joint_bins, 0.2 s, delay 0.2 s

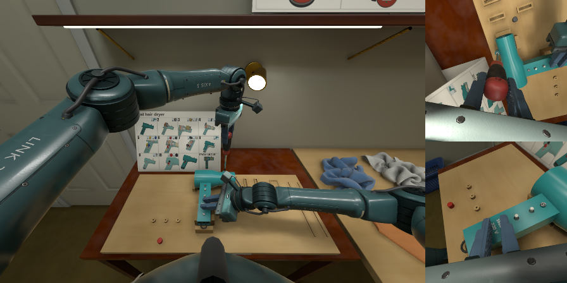R joints 59 43 -93 118 -130 25 9, 373 25 815, 21 79 -57, 97 -26 0, 14. L joints 104 -6 -105 50 -69 87 113, 540 -54 977, 0 0 -100, -86 52 0, 31. Torso joints 349. Base. Head 0 38. Camera 116 0 1289, 79 0 -61, 0 -100 0

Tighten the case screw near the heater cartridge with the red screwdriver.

128 128 128 128 128 128 128 33 128 128 128 128 128 128 129 0 128 128 128 128 128 128
